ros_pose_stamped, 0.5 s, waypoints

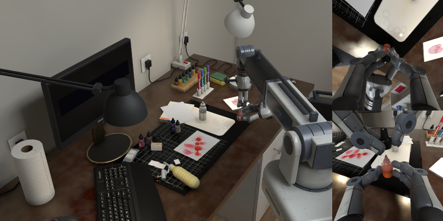R 663 171 82, 39 84 -38, 91 -42 0, 18, tips 0 -19 145, 12 16 146, -12 17 146. L 667 175 149, 1 1 -100, 98 -20 1, 10, tips 0 14 145, 12 -13 146, -12 -13 146. Camera -788 723 1113, 83 -12 -54, -17 -98 -4
right_pose: {position: {x: 0.6625, y: 0.1706, z: 0.0823}, orientation: {x: -0.700, y: -0.446, z: -0.471, w: 0.299}}
right_gripper: {position: 0.0177}
right_thumb: {thumb_x: 0.0000, thumb_y: -0.0185, thumb_z: 0.1452}
right_index: {index_x: 0.0115, index_y: 0.0160, index_z: 0.1462}
right_middle: {middle_x: -0.0115, middle_y: 0.0165, middle_z: 0.1462}
left_pose: {position: {x: 0.6667, y: 0.1752, z: 0.1488}, orientation: {x: 0.775, y: 0.632, z: 0.007, w: 0.001}}
left_gripper: {position: 0.0096}
left_thumb: {thumb_x: 0.0000, thumb_y: 0.0138, thumb_z: 0.1447}
left_index: {index_x: 0.0115, index_y: -0.0128, index_z: 0.1461}
left_middle: {middle_x: -0.0115, middle_y: -0.0130, middle_z: 0.1462}

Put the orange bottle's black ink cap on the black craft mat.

right_pose: {position: {x: 0.6689, y: 0.1807, z: 0.0799}, orientation: {x: -0.700, y: -0.446, z: -0.471, w: 0.299}}
right_gripper: {position: 0.0027}
right_thumb: {thumb_x: 0.0000, thumb_y: 0.0014, thumb_z: 0.1372}
right_index: {index_x: 0.0115, index_y: -0.0004, index_z: 0.1394}
right_middle: {middle_x: -0.0115, middle_y: 0.0000, middle_z: 0.1395}
left_pose: {position: {x: 0.6001, y: 0.2470, z: 0.1303}, orientation: {x: 0.757, y: 0.653, z: 0.002, w: -0.001}}
left_gripper: {position: 0.0000}
left_thumb: {thumb_x: 0.0000, thumb_y: 0.0056, thumb_z: 0.1414}
left_index: {index_x: 0.0115, index_y: -0.0053, index_z: 0.1433}
left_middle: {middle_x: -0.0115, middle_y: -0.0061, middle_z: 0.1437}
